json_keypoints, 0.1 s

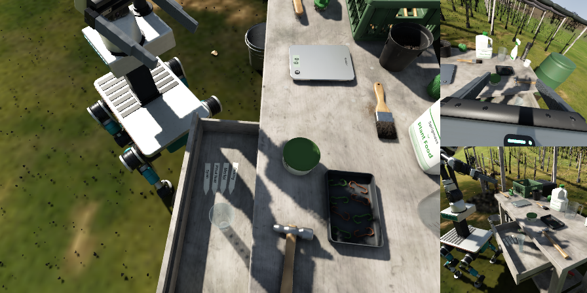R 498 -17 1284, 86 30 -42, 41 -89 18, 128. Camera 892 -183 1638, -40 25 -88, 61 79 -6
{"arm": {"points": [395.1, -53.5, 1333.8, 467.7, 49.2, 1270.1, 528.1, -83.1, 1297.3]}}

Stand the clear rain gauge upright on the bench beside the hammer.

{"arm": {"points": [423.9, -65.6, 1274.6, 499.2, 34.4, 1209.8, 553.5, -101.4, 1232.2]}}
